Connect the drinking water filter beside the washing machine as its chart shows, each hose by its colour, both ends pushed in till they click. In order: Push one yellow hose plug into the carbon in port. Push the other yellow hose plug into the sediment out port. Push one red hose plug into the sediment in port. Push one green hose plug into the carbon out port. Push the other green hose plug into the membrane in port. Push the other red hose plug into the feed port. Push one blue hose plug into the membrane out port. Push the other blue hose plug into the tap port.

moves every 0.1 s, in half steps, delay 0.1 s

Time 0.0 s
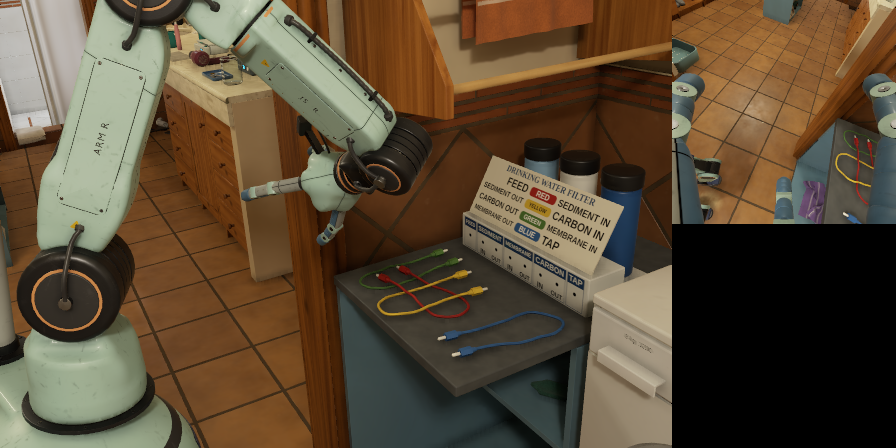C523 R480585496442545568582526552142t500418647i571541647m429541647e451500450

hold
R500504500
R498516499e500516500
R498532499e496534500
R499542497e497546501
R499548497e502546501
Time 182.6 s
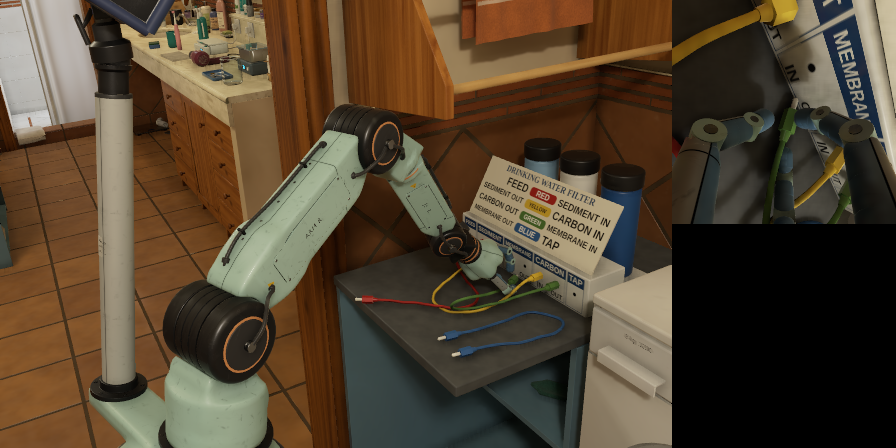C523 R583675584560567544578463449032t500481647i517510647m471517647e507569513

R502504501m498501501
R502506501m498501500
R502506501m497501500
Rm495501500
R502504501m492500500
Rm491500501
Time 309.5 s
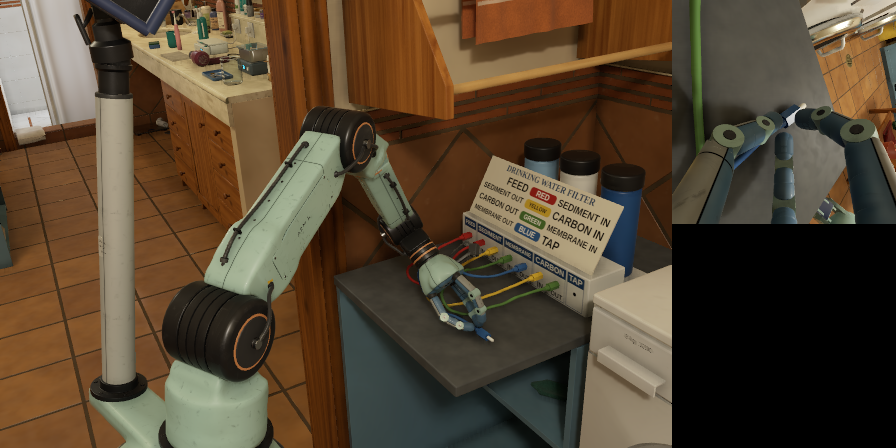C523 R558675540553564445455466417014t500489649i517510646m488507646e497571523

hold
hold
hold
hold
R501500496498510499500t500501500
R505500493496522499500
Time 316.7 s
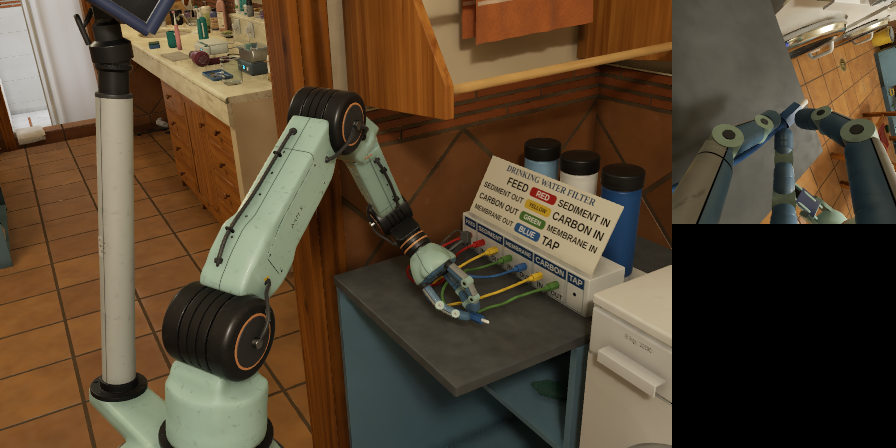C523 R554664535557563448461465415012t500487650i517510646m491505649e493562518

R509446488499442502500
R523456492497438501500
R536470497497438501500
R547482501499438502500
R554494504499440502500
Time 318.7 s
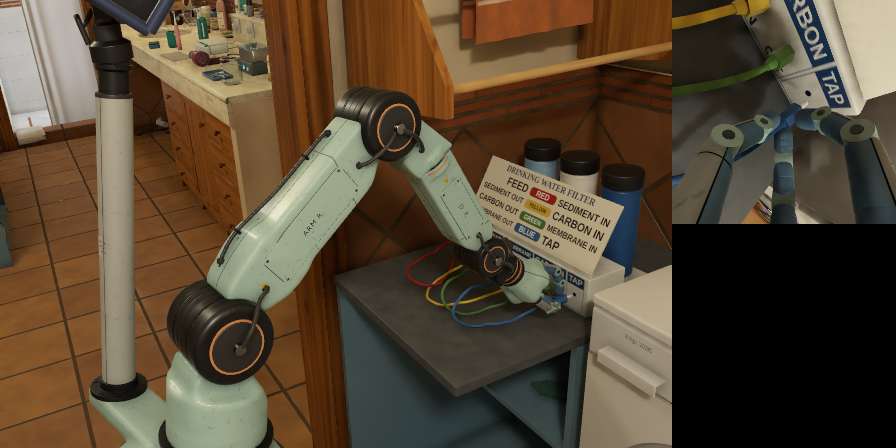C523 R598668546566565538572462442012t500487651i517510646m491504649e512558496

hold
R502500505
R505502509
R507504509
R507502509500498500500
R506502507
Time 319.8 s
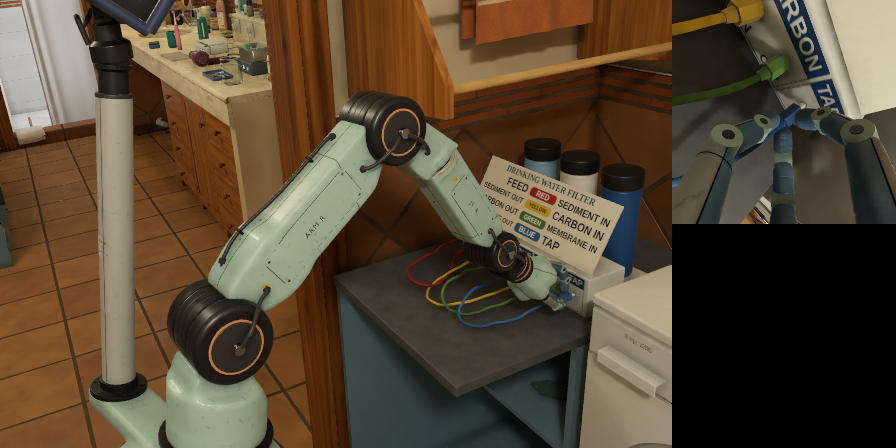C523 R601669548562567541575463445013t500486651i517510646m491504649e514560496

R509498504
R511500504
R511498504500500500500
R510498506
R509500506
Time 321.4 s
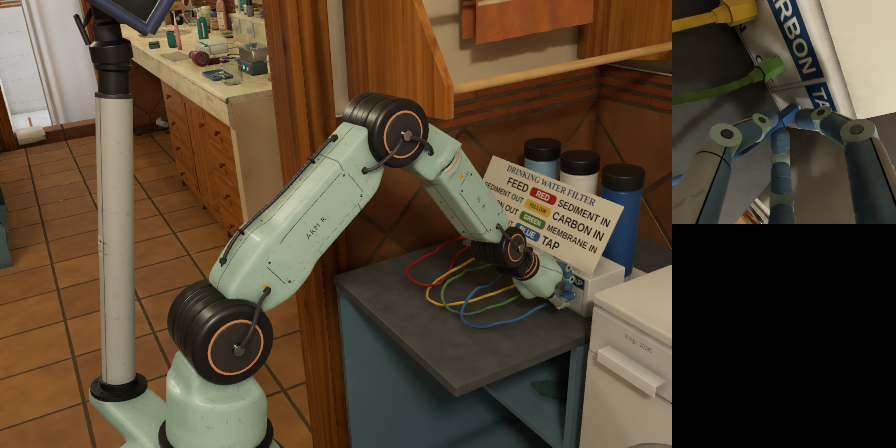C523 R603668549561568541576464446014t500485651i517510646m490501648e515561495

R502500501t500490497m492505499
Rt500493499m493505500
Rt500501500m498503500
Rt500505500m501502500
Rt500507499
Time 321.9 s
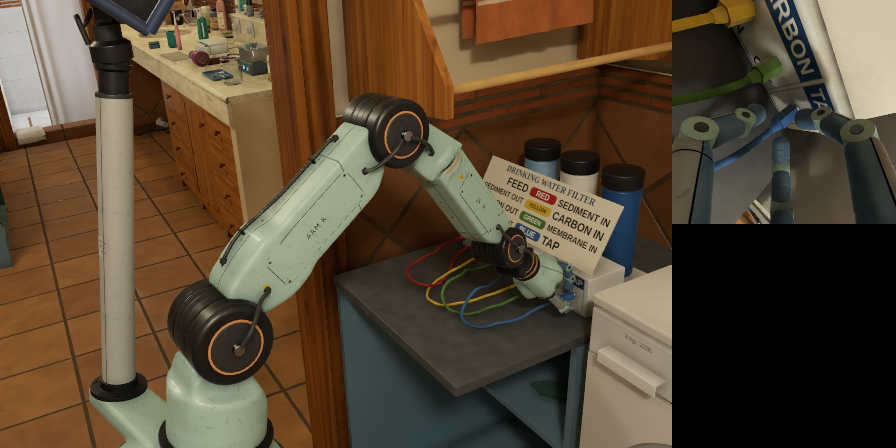C523 R603668549561568541576464446029t500473648i517510646m481508648e515561495

Rm502501499
hold
Rt500501499
Rt500501499
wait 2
R499500502501500498500
R495504502506504491500
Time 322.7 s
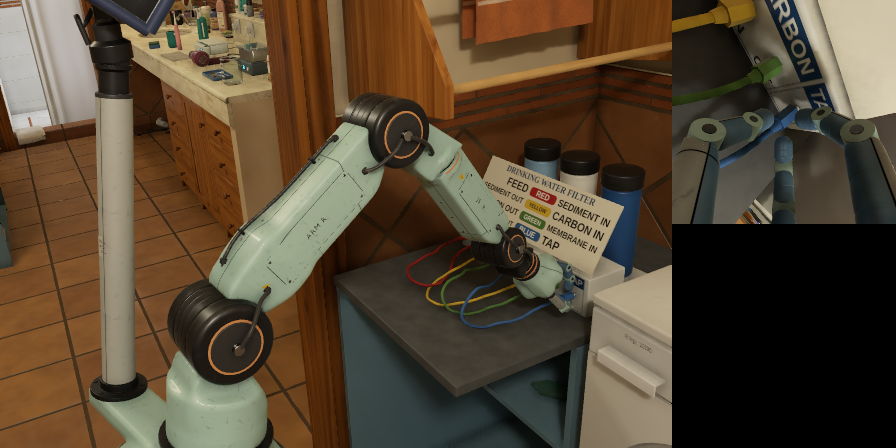C523 R603668549561568541576464446023t500481647i517510646m483509647e515561495

R490508503511508483500
R491508501511510478500
R494508500511510477500
R496508499511510477500
R496506499511510478500
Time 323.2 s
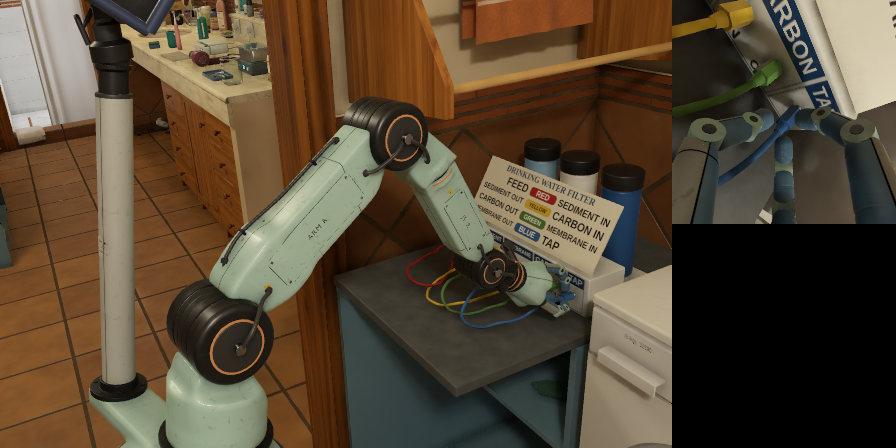C523 R602669549573554542566458438023t500481647i517510646m483509647e515563499

R498502499507506488500
hold
R500500500501500498500
hold
hold
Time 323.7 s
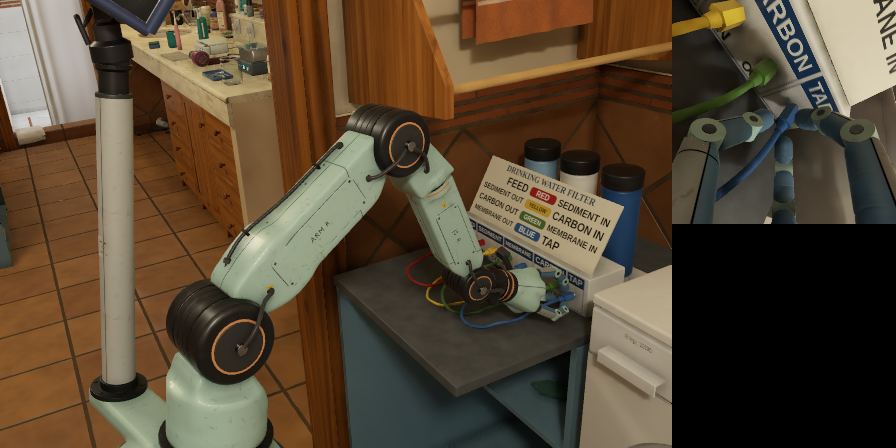C523 R602670549580544541559455433023t500481647i517510646m483509647e516566501

Rt500510500m508496500
Rt500511500m509495500
Rt500509500m508495500
Rt500506499m506497499
Rt500508498m509495498
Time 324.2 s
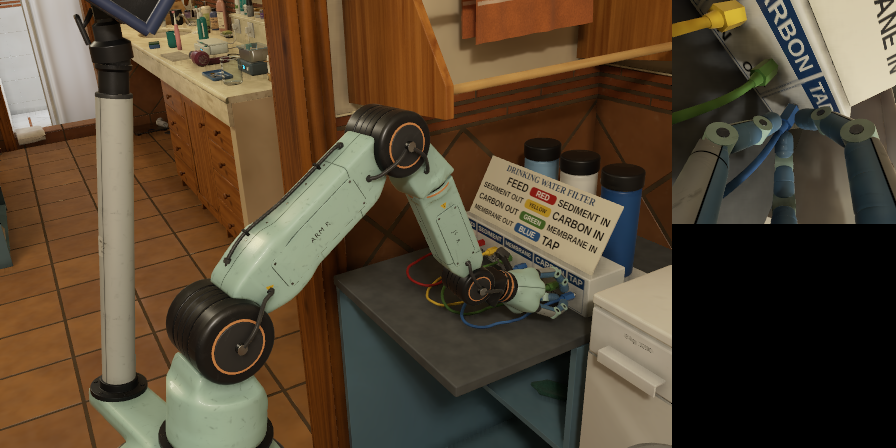C523 R601670549580544541559455433013t500489648i517510646m489507648e516567501

Rt500511496m512492495
Rt500513495m513491494
Rt500514493m515488491
Rt500514491m516486489
Rt500513489m515484489
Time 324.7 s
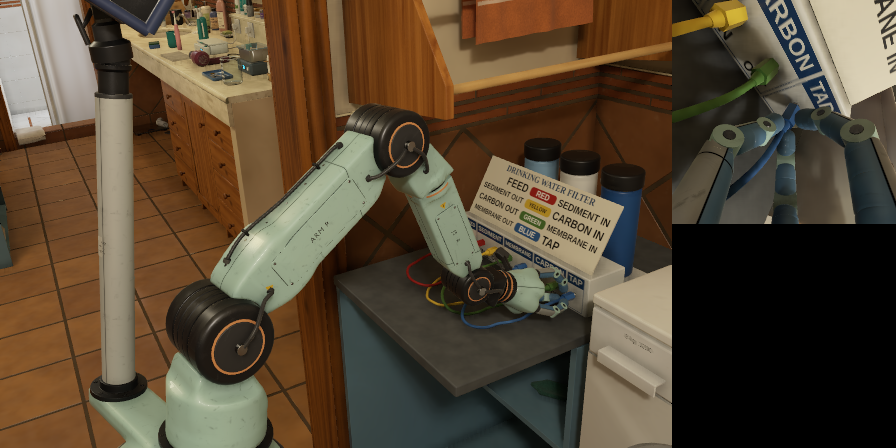C523 R601670549580544541559455433011t500492648i517510646m490508649e516566501

hold
hold
R503500503
R505500504
R509498506
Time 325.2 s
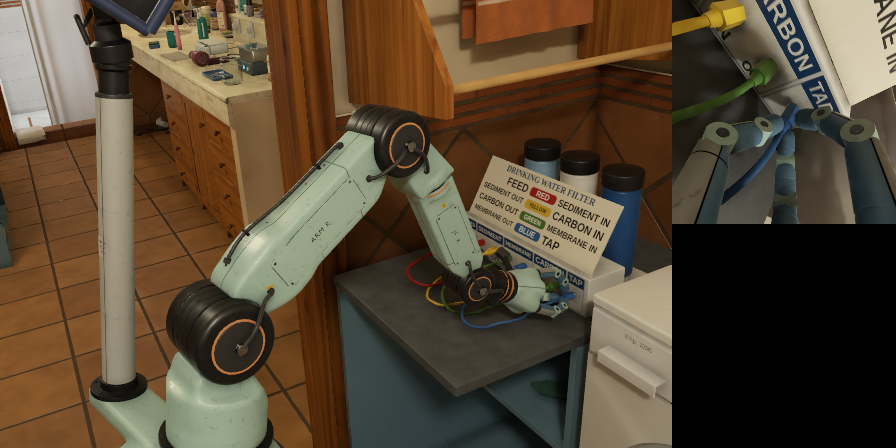C523 R602670549580544541559455433011t500490646i517510646m491507648e516567501

R510498506t500503501m503495497
R512498507t500505502m505493495
R514498508t500508501m507491494
R514500508t500510499m512490493
R518498509t500513495m514490492
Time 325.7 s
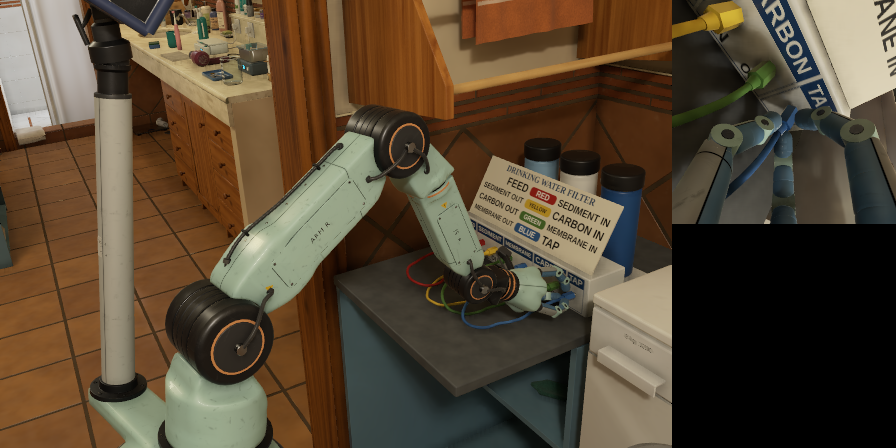C523 R602670550580544541559455433013t500489650i517510646m489506647e516567501

R520498508t500514491m514491493
R524498510
R524496510t500502496m505497499
R520498510t500503495m509495498
Rt500505494m511494497
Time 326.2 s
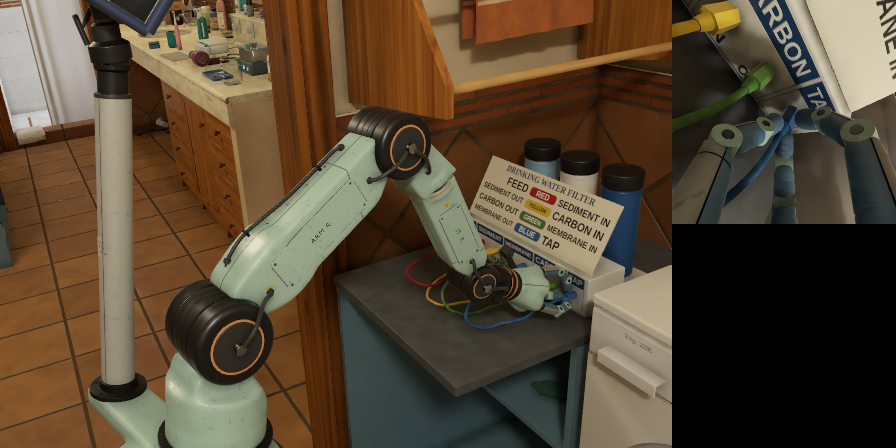C523 R604670550580545541559455433012t500490648i517510646m489506647e517567501

Rt500509493m512496497
Rt500513494m513497497
Rt500517495m514499497
hold
R512498509
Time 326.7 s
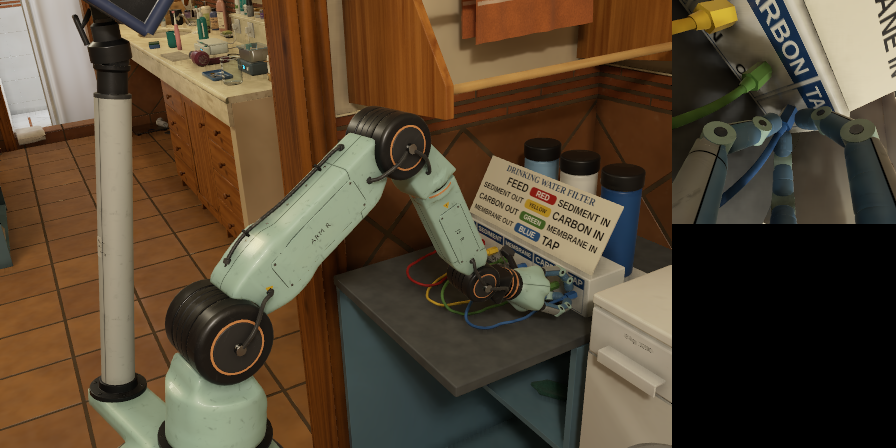C523 R604670550580545540559455433012t500489647i517510646m489505648e517568501

R509498506t500502499m507495496
R506498502t500502498m510492493
R502498501t500503497m511490492
Rt500506495m515489490
Rt500509494m516489489
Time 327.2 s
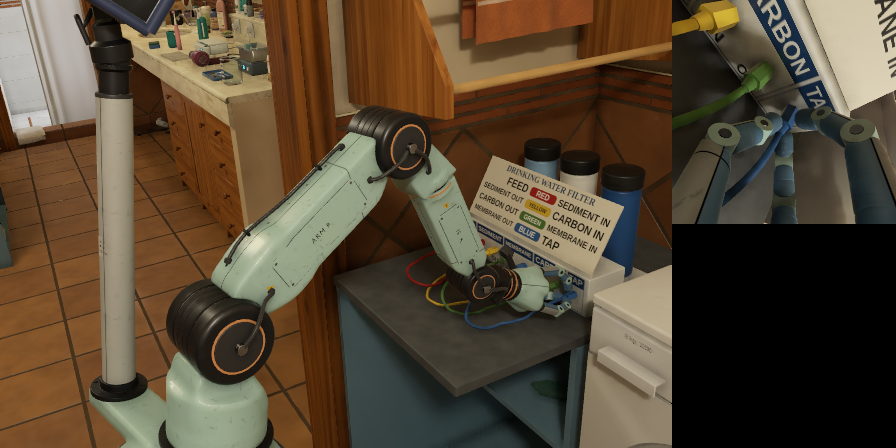C523 R604670550580544541559455433013t500489647i517510646m489506648e517567501

Rt500512494
hold
R499498502t500495500m498501500
Rt500491499m496501500
Rt500488499m496501500
Rt500495500
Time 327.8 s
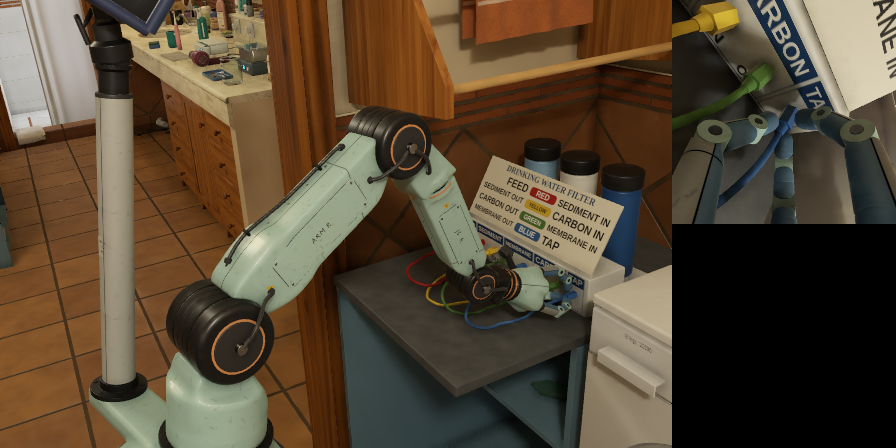C523 R603669550580544541559455433018t500483646i517510646m487507647e517567501

Rt500502501m500499500
Rt500506501m502499500
hold
Rm503499500
Rm504499499
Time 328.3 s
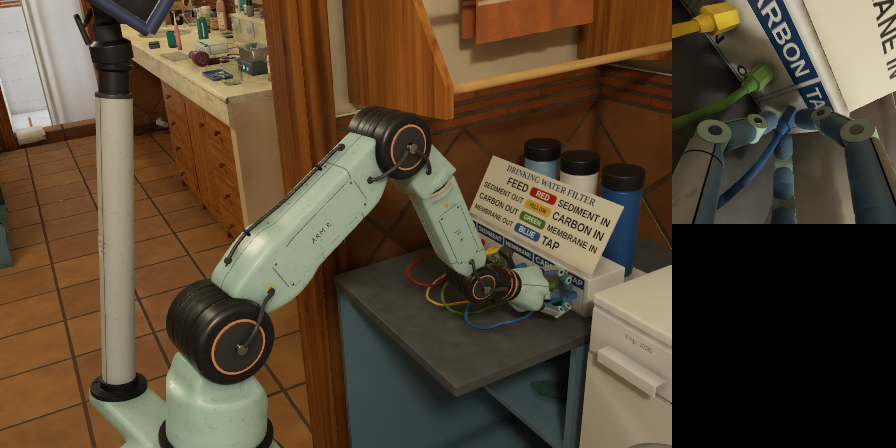C523 R603669550580544541559455433017t500485647i517510646m487507648e517567501

Rm505498499
Rm506498498
Rm506498498
Rm506498497
hold
R496496500499500502500
R491492496m504498497
R483484493499500504500m503497497
R477478489497500507500m501496497
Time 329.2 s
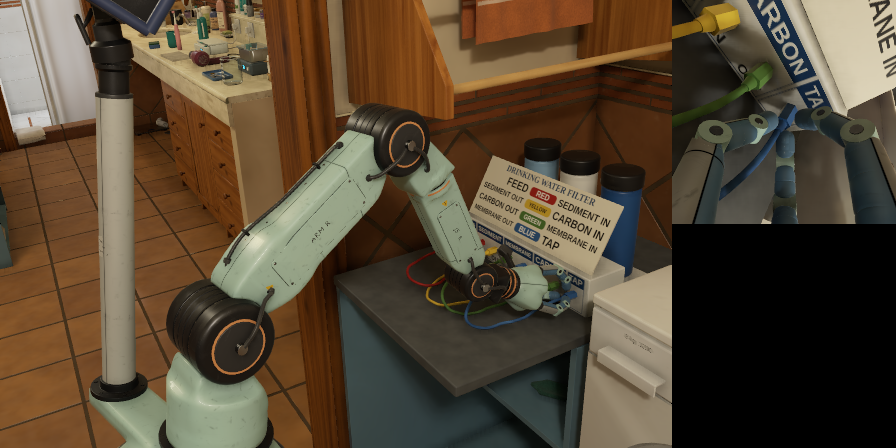C523 R602668550580545541559455433014t500485647i517510646m491506646e516566501

R468464483496500509500m498499500
R457450479494500510500m496502502
R444440472493500512500m496504502
R434436465493500512500
R419442460496500511500m498502501
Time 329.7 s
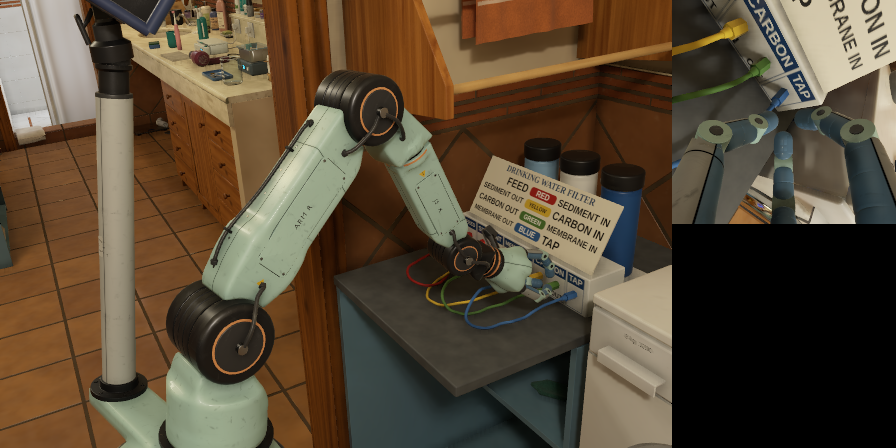C523 R590656543575554538563458435016t500485647i517510646m488506646e506551495

R408450455496500511500
R409464453494500510500t500499500
R420478458495500507500
R452490475498500506500
R484498492
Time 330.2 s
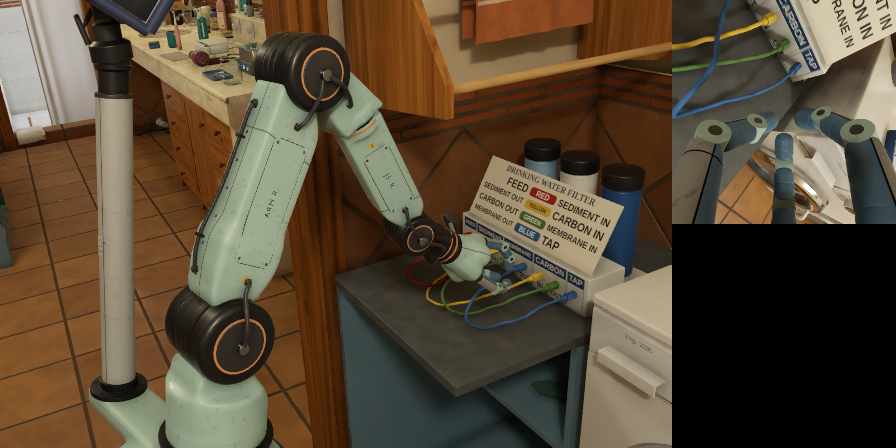C523 R567646532571561536567460437018t500484647i517510646m487508647e488535483

hold
hold
hold
hold
hold
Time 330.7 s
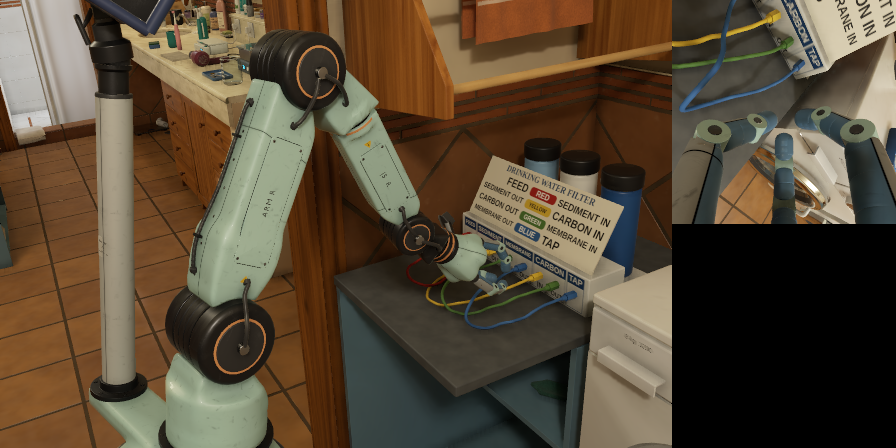C523 R567646531570562536567461437018t500484647i517510646m487508647e486534482

hold
hold
hold
hold
hold
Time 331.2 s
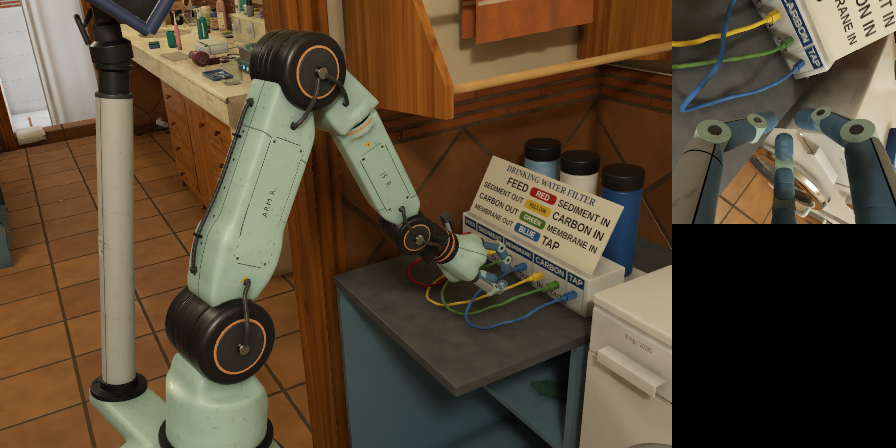C523 R567646531570562536567461437018t500484647i517510646m487508647e486534482

done
